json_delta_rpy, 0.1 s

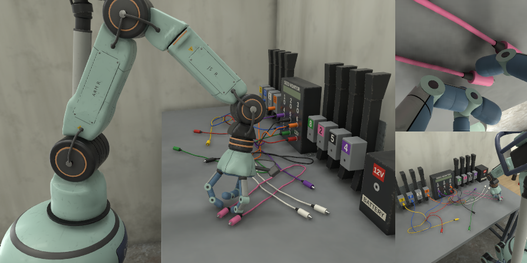R 329 -138 4, -25 -23 -94, -70 -63 34, 35, tips 0 29 102, 21 12 132, -20 12 133. Base. Camera 199 -788 447, 9 94 -33, 99 -12 -6

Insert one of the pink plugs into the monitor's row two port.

{"arm": {"grip": 0.17, "index": {"index_x": -11.7, "index_y": -7.6, "index_z": 2.9}, "middle": {"middle_x": 11.0, "middle_y": -6.6, "middle_z": 2.5}}}
